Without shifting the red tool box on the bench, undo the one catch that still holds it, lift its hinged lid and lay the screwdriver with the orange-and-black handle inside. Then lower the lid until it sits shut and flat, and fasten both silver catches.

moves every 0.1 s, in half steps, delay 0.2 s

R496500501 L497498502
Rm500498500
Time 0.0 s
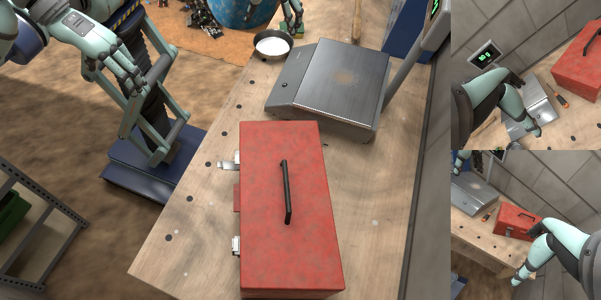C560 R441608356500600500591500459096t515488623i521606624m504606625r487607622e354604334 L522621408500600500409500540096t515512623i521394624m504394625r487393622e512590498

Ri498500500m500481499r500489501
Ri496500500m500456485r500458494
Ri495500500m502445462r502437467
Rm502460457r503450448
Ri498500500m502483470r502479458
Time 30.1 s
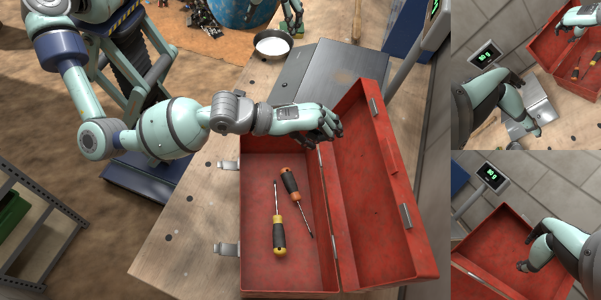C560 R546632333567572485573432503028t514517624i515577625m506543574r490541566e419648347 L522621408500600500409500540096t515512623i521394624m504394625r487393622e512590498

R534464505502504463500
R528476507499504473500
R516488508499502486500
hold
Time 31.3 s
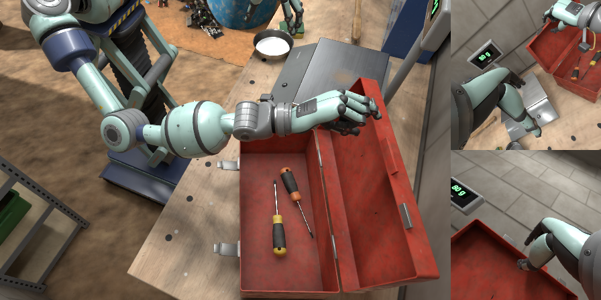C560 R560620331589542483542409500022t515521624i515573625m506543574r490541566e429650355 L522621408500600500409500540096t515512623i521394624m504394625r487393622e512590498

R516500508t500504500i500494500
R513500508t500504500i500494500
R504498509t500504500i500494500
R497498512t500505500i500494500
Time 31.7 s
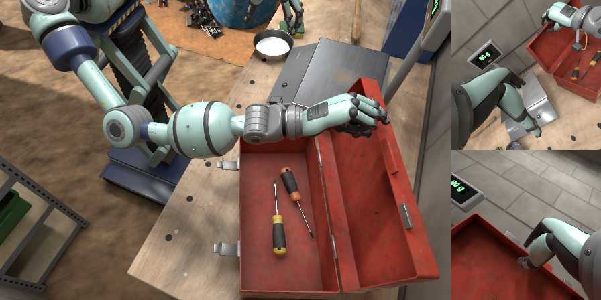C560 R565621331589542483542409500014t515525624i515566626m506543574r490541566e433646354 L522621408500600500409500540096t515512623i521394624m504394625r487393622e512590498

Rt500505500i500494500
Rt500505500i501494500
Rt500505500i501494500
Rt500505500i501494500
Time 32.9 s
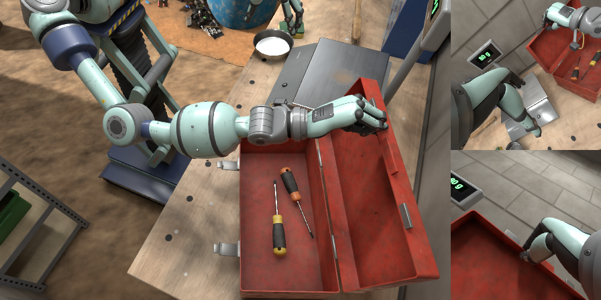C560 R567621330589541483542409500000t515538624i517552626m506543572r490541564e433644354 L522621408500600500409500540096t515512623i521394624m504394625r487393622e512590498

Rm500500497
Rm501500497r500501497
R489498516
R471492515502498499500m500500497r500501497
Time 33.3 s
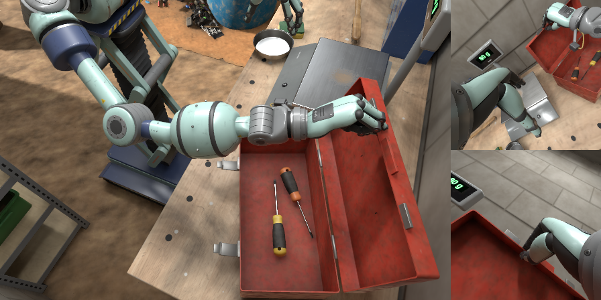C560 R567621330589541483542409500000t515538624i517551625m506543568r490541560e433643354 L522621408500600500409500540096t515512623i521394624m504394625r487393622e512590498

R448486514501498494500
R428486514500500490500m500500497r500501498
R418490514499500486500
R414496512500500480500
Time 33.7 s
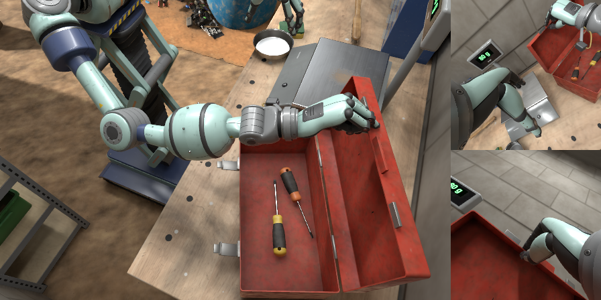C560 R561620330590539483539408499000t515538624i517552626m506543565r490542557e430647353 L522621408500600500409500540096t515512623i521394624m504394625r487393622e512590498

R417504510500498477500m500501499r500501499
R418510512500498477500
R420516510500498480500
R420522510500500483500
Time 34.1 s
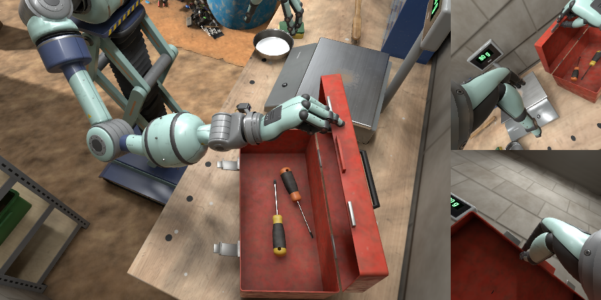C560 R544619330595525482526403500000t515537624i516552626m507544563r490543556e417660354 L522621408500600500409500540096t515512623i521394624m504394625r487393622e512590498

R426526511500500487500
R440524510
R459518509500498497500i502487495m500501500
R478510507
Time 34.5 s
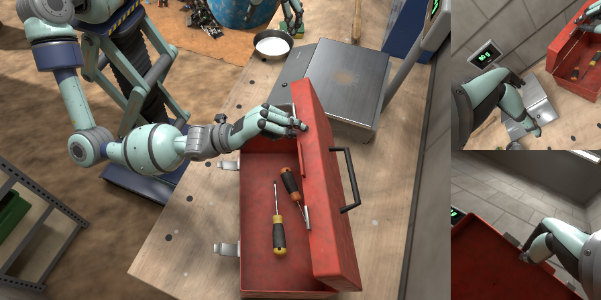C560 R528624330597514481514401500000t515534625i516552626m507544563r490543556e402668354 L522621408500600500409500540096t515512623i521394624m504394625r487393622e512590498

R490502507
hold
hold
R496498508t501514496i502490497
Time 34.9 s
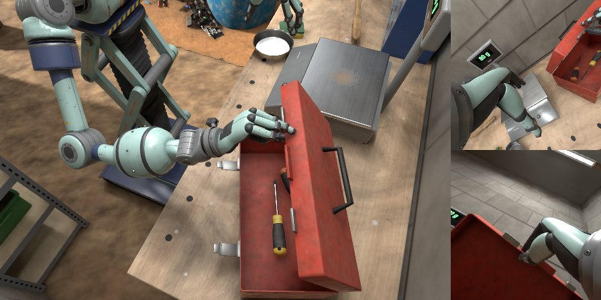C560 R524626330598513482513401500001t515533625i516552626m507545563r490543556e396669353 L522621408500600500409500540096t515512623i521394624m504394625r487393622e512590498

R490500507t500505499i501497499
R483506508t500499500i500500499
R476510508i500501500
R470516507501500504500t500500499
R468522504i499503500
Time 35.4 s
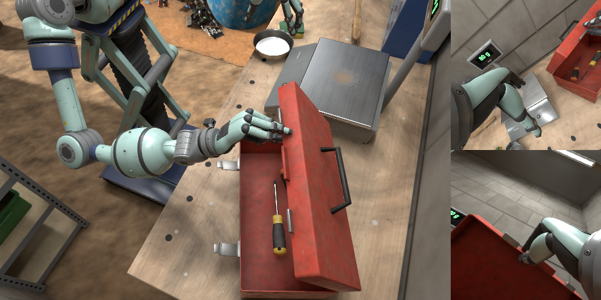C560 R522627331597513482513401500003t515530626i516552626m507545563r490543556e394669354 L522621408500600500409500540096t515512623i521394624m504394625r487393622e512590498

R467526500500500507500t501500499i499508501
R468530494500500513500t500498499i498512499m500499503r500499503
R471534482500500517500t500495499i498520498m500498507r500497506
R474538472500500517500t500493499i499523495m500499507r500497507
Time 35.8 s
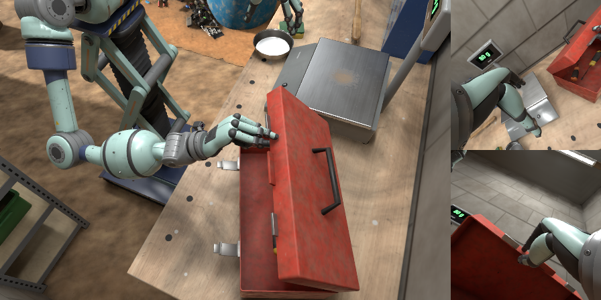C560 R516632331597517482517401500007t516528625i516555626m507545563r490543556e387670354 L522621408500600500409500540096t515512623i521394624m504394625r487393622e512590498

R476542468500500517500t499492500i499524496r500498506
R477540467502500516500t499491499i500512499m500500505r500500504
R474536472501500514500t499490499i500502502r500500503
R469532479500500513500t499488499i500500503
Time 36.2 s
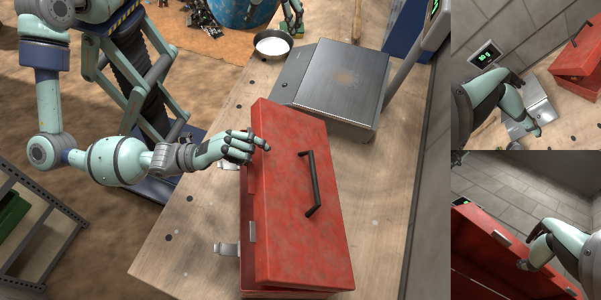C560 R511641325594529482529404500030t516518625i514582622m507544570r490540564e378666350 L522621408500600500409500540096t515512623i521394624m504394625r487393622e512590498

R463530488500500510500t499490499i501501502
R461526495t499494500
R467524500t499499500
R475524504t499502500
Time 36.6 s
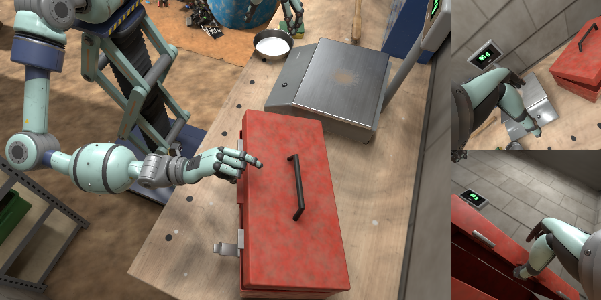C560 R505649320591537482537407499047t516501623i515584625m507543574r490540566e371659346 L522621408500600500409500540096t515512623i521394624m504394625r487393622e512590498

R486522505t499504500
R491518504t499505500
Rt499506500
R495502504t500507501
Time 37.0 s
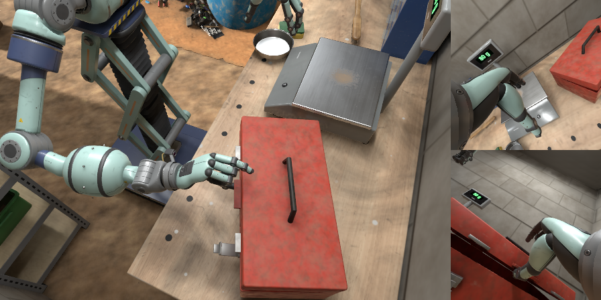C560 R501654320591536482537407499048t515501624i515584625m507543574r490540566e366658346 L522621408500600500409500540096t515512623i521394624m504394625r487393622e512590498

R495498504t500507501
Rt500507501
Rt500507500
R495504504t500507500e523494490
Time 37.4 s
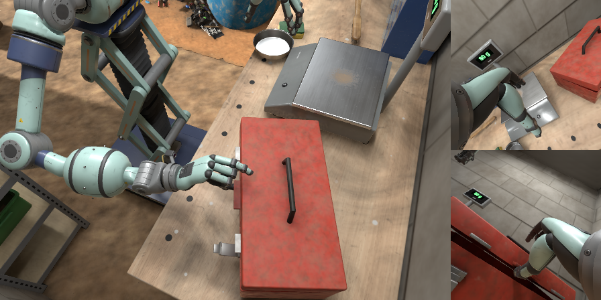C560 R501655320591537482537407499045t515504624i515584625m507543574r490540566e366658346 L522621408500600500409500540096t515512623i521394624m504394625r487393622e512590498

R495514504
R497516502
R497512502t500505500
R498508504
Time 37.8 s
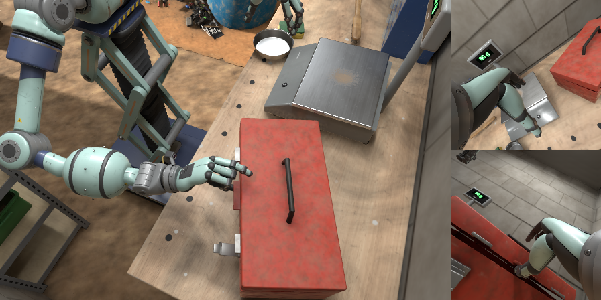C560 R501658320591537482537407499042t514507624i515584625m507543574r490540566e366657345 L522621408500600500409500540096t515512623i521394624m504394625r487393622e512590498

R497504502
R497500502t501505500
R495500504
R495502504
